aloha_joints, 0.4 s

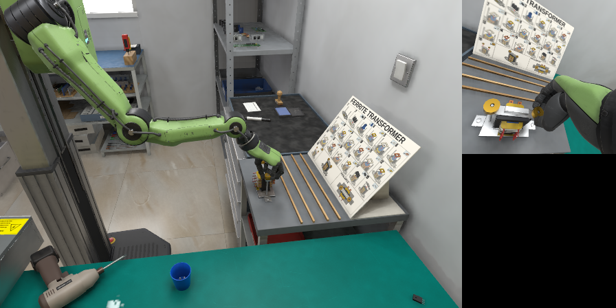R joints 29 11 65 -57 24, 651 -275 942, 5 8 -100, 91 -41 1, 15, tips 8 31 124, 24 59 125, 8 62 125, -10 42 56. Torso joints 877. Base. Camera 393 -1006 1519, 15 83 -54, 98 -18 -1
[0.501, 0.189, 1.136, -0.998, 0.422, 0.15, 0.008, 0.031, 0.124, 0.024, 0.059, 0.125, 0.008, 0.062, 0.125, -0.010, 0.042, 0.056, 0.877, 0.000, 0.000, 0.000]

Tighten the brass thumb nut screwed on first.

[0.482, 0.200, 1.151, -0.993, 0.652, 0.01, 0.023, 0.068, 0.106, 0.020, 0.042, 0.117, 0.006, 0.045, 0.116, -0.010, 0.043, 0.056, 0.877, 0.000, 0.000, 0.000]
